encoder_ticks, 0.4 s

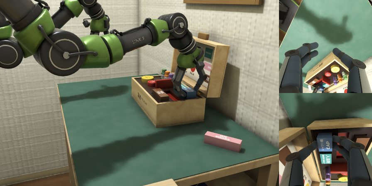R joints -14 29 74 -8 -60 -162, 706 -70 105, 6 8 -99, -100 3 -6, 31, tips 0 -26 145, 12 23 146, -12 22 147. L joints 0 2 129 -22 -96 -154, 476 260 191, 0 0 -100, 82 58 0, 36, tips 0 27 145, 12 -26 146, -12 -26 146. Torso joints 634. Base. Camera 268 -795 397, 32 89 -34, 94 -34 0
1890,2375,2892,1958,1366,210,31,0,-26,145,12,23,146,-12,22,147,2044,2070,3510,1796,961,300,36,0,27,145,12,-26,146,-12,-26,146,634,0,0,2048

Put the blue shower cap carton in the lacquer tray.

1891,2375,2885,1962,1373,204,17,0,-18,143,12,17,144,-12,15,145,2044,2070,3510,1796,961,300,37,0,28,145,12,-26,146,-12,-26,146,634,0,0,2048
